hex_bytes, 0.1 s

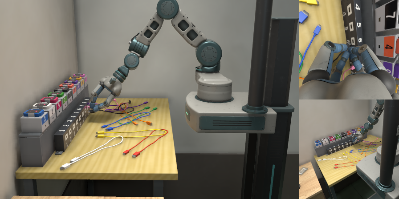R -249 408 1343, -64 72 -29, -59 -22 77, 11, tips 0 -20 157, 7 0 156, 0 10 158, -9 0 157. Base. Camera 479, 0 27 96, 100 0 0

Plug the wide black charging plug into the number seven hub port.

81A8187A47D47FE8A2FFF800800800800800800800800800800800800800800800
